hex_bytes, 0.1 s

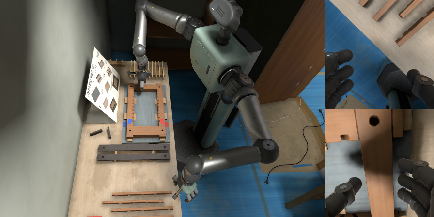R -39 1231 1094, 2 100 1, -6 -1 100, 48, tips 0 -34 145, 23 32 147, 0 32 147, -23 32 147. L 201 1153 350, 0 100 1, -71 0 71, 72, tips 0 46 145, 23 -44 147, 0 -44 146, -23 -44 147. Base. Camera 1289, 7 81 59, 100 -9 0

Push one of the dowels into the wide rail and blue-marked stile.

7FE80376D81081B8009BD8008008008008008008008008008008008008008008008008008006D6800800800800800800800800800800800800800800800
